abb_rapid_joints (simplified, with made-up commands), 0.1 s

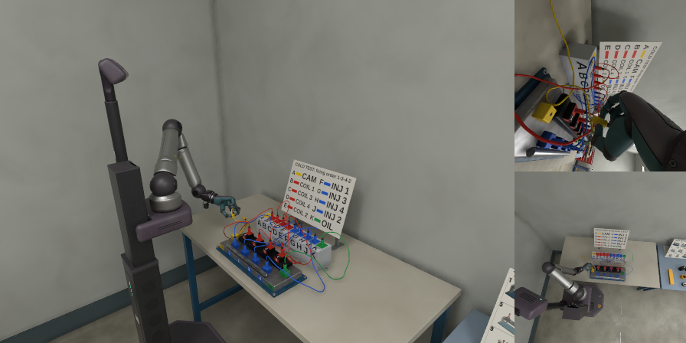R joints -54 55 -27 134 91 -47 -61, 371 -79 170, -11 -86 -50, 98 -17 9, 2, tips 19 34 106, 20 58 108, 6 45 63, -10 43 56, -22 42 51. Torso joints 806. Base. Camera -396 -1322 903, 56 76 -32, 79 -61 -4
MoveAbsJ [-54.2,55.1,-26.7,134.1,91.2,-47.5,-60.9], v10, fine, tool0;
g_MoveTo 2.2;
Set_thumb [19.0,34.3,105.7];
Set_index [19.6,57.6,107.6];
Set_middle [6.1,45.4,62.9];
Set_ring [-10.4,43.4,55.7];
Set_little [-22.1,42.1,51.1];
Set_torso [806.1];
Set_base [0.0,0.0,0.0];

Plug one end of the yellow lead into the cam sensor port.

MoveAbsJ [-53.3,57.6,-26.0,132.8,92.4,-47.7,-63.5], v100, fine, tool0;
g_MoveTo 0.0;
Set_thumb [19.8,41.5,102.6];
Set_index [20.6,49.2,102.9];
Set_middle [6.1,44.6,62.9];
Set_ring [-10.6,43.7,55.3];
Set_little [-21.7,42.1,51.2];
